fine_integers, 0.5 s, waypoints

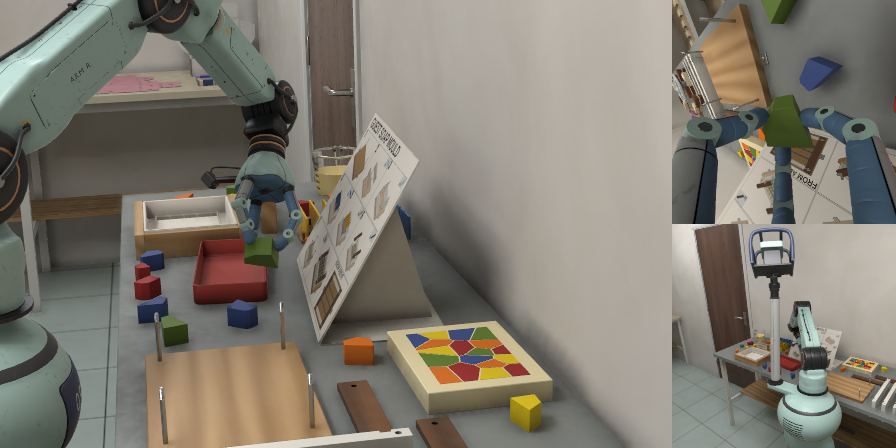R 383 255 121, -20 -65 -73, 70 43 -58, 35, tips 0 -26 146, 22 13 146, -23 12 146. Base. Camera 134 -1356 586, 21 94 -26, 97 -23 -3
38285,25524,12102,11895,25680,-11092,3521,0,-2566,14617,2153,1315,14630,-2300,1198,14642,0,0,0

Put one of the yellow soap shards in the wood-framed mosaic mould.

38309,16908,8860,14202,21160,-13082,2120,0,-1802,14420,1132,776,14183,-1236,736,14231,4,44,0
